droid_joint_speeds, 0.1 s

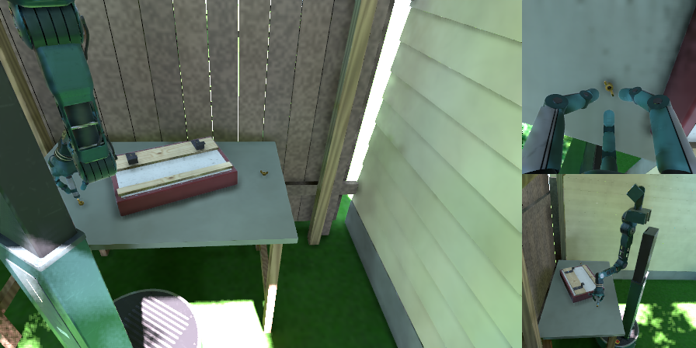R joints -66 -6 94 34 -65 119, 153 303 68, 0 0 -100, 48 -88 0, 36, tips 0 -26 152, 23 13 153, -22 13 153. Torso joints 830. Base. Camera -319 -678 819, 73 35 -59, 46 -89 5

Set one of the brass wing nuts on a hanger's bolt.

[0.00, 0.03, -0.41, 0.07, 0.36, -0.16, 0.76, 0.000, 0.000, 0.000, 0.000, 0.000, 0.000, 0.000, 0.000, 0.000, -0.001, 0.000, 0.000, 0.00]
